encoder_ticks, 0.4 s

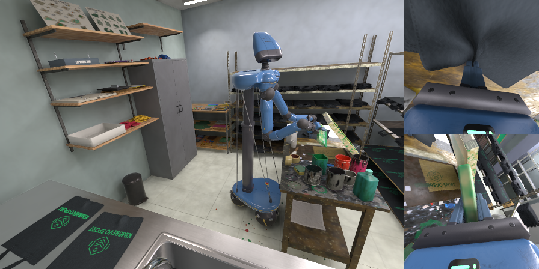R joints 26 -2 129 57 -90 81, 498 -214 338, 67 60 -43, 67 -24 70, 26. L joints 30 23 61 1 -83 -118, 501 450 15, 0 -2 -100, 100 3 0, 2. Torso joints 750. Base. Camera 243 -1805 909, -42 83 -36, 91 41 -9
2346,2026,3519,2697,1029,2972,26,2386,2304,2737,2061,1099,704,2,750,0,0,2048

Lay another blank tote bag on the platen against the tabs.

2346,2026,3521,2696,1028,2972,0,2430,2345,2702,2213,1011,655,4,750,0,0,2048
